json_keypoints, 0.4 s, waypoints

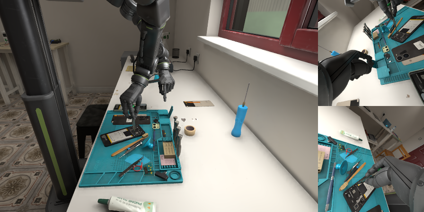R 256 -296 849, -1 -3 -100, -78 -63 3, 3, tips 12 31 105, 20 45 106, 5 47 105, -8 35 52, -18 34 47. L 421 -119 842, -6 0 -100, -13 99 1, 0, tips 28 -65 79, 24 -89 104, 5 -33 54, -8 -32 49, -18 -31 46. Base. Camera 189 -866 1180, 25 86 -45, 96 -26 2
{"right": {"points": [257.1, -291.7, 969.0, 265.1, -288.7, 848.7, 247.4, -302.9, 849.4], "thumb": [12.4, 30.8, 104.7], "index": [20.0, 45.2, 106.0], "middle": [5.1, 47.1, 105.1], "ring": [-8.2, 34.5, 51.8], "little": [-17.5, 33.9, 47.1]}, "left": {"points": [427.7, -119.8, 961.9, 419.6, -109.5, 842.2, 422.2, -129.3, 842.0], "thumb": [27.7, -65.2, 79.1], "index": [23.6, -89.1, 104.2], "middle": [4.6, -33.4, 53.7], "ring": [-7.9, -31.7, 49.4], "little": [-18.2, -31.3, 46.2]}, "base": [0.0, 0.0, 0.000]}

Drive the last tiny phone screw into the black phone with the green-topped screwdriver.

{"right": {"points": [257.2, -291.4, 966.2, 264.1, -289.3, 846.0, 248.5, -301.8, 846.6], "thumb": [11.4, 34.8, 103.7], "index": [19.7, 43.3, 104.6], "middle": [5.5, 46.1, 105.1], "ring": [-8.3, 34.6, 51.6], "little": [-17.2, 33.9, 47.1]}, "left": {"points": [427.7, -120.2, 961.6, 419.7, -109.8, 841.9, 422.1, -129.6, 841.7], "thumb": [27.7, -65.3, 78.9], "index": [24.0, -92.3, 102.3], "middle": [4.6, -33.4, 53.6], "ring": [-7.9, -31.8, 49.3], "little": [-18.1, -31.3, 46.1]}, "base": [-0.2, 0.0, 0.001]}
